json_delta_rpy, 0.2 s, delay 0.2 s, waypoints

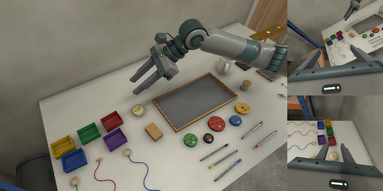R 553 -508 1007, 70 20 -69, 31 -95 5, 49. L 496 -19 1173, 40 -68 -62, -92 -34 -22, 128. Camera 462 -85 1475, 9 -62 -78, -99 -9 -5

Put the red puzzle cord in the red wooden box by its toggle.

{"right": {"position": {"x": 64.1, "y": 74.0, "z": -61.1}, "rotation": {"roll": -1.0, "pitch": 4.7, "yaw": 1.4}, "grip": 0.28}, "left": {"position": {"x": 0.9, "y": 0.3, "z": 0.2}, "rotation": {"roll": -0.1, "pitch": 0.0, "yaw": -0.1}}}
